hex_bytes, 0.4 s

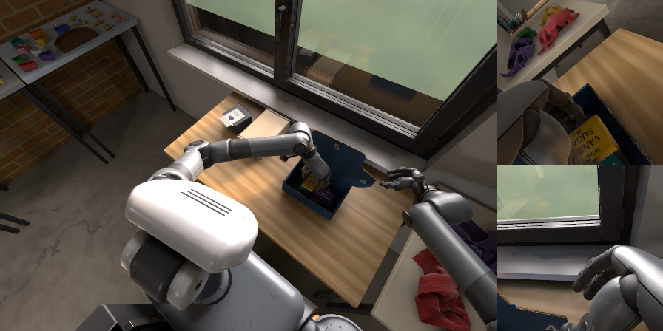R 425 717 356, -51 74 43, 74 14 65, 40, tips 17 18 123, 26 75 124, 6 75 124, -15 75 121. L 193 816 407, -1 100 -1, -73 0 68, 43, tips 17 -15 124, 26 -75 125, 6 -75 125, -15 -75 121. Base. Camera 1672, -6 85 52, 100 7 0

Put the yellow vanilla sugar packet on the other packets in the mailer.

8008008008008008009588008008008008008008008008008008008006FC5F9A257FD813744B46800800800800800800800800800800800800800800800
